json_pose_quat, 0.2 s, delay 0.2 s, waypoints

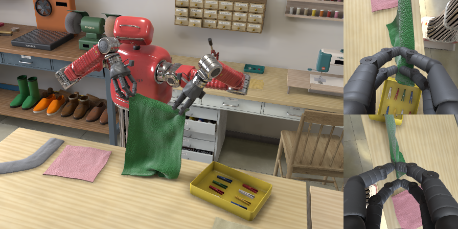R 418 216 339, 18 55 -81, 98 0 22, 0, tips 17 -18 145, 18 -1 144, -18 4 147, -18 -5 148. L 392 452 324, 17 -47 -87, -99 -10 -14, 0, tips 18 4 146, 18 -5 147, -18 -12 144, -18 5 143. Camera 1613 1100 1074, -76 -43 -49, -50 87 2
{"right": {"position": [0.418, 0.216, 0.339], "rotation": [0.127, -0.651, -0.695, -0.277], "gripper": 0.000, "thumb": [0.017, -0.018, 0.145], "index": [0.018, -0.001, 0.144], "middle": [-0.018, 0.004, 0.147], "ring": [-0.018, -0.005, 0.148]}, "left": {"position": [0.392, 0.452, 0.324], "rotation": [0.118, 0.706, -0.659, 0.231], "gripper": 0.000, "thumb": [0.018, 0.004, 0.146], "index": [0.018, -0.005, 0.147], "middle": [-0.018, -0.012, 0.144], "ring": [-0.018, 0.005, 0.143]}}

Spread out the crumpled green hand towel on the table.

{"right": {"position": [0.407, 0.216, 0.359], "rotation": [0.125, -0.652, -0.696, -0.273], "thumb": [0.018, 0.008, 0.132], "index": [0.018, -0.035, 0.118], "middle": [-0.018, -0.036, 0.116], "ring": [-0.018, 0.036, 0.116]}, "left": {"position": [0.381, 0.451, 0.344], "rotation": [0.116, 0.707, -0.660, 0.229], "thumb": [0.018, -0.024, 0.127], "index": [0.018, 0.036, 0.116], "middle": [-0.018, 0.020, 0.124], "ring": [-0.018, -0.025, 0.123]}}
